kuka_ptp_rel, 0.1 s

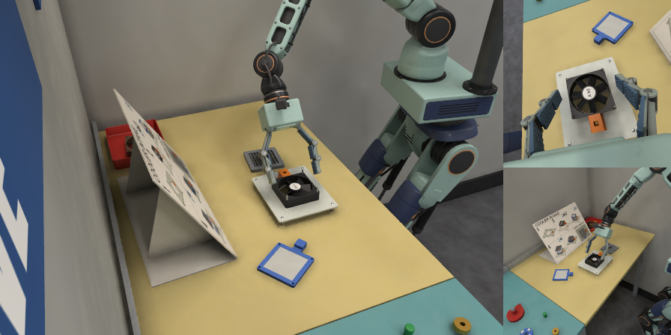R joints 5 47 24 103 -141 -39 -121, 481 290 79, -11 64 -76, 98 19 1, 108. Torso joints 379. Base. Camera 725 1173 741, -12 -81 -57, -99 16 -2

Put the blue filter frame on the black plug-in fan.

PTP_REL {A1 -0.77, A2 -0.56, A3 0.66, A4 1.08, A5 2.48, A6 3.19, A7 1.73}
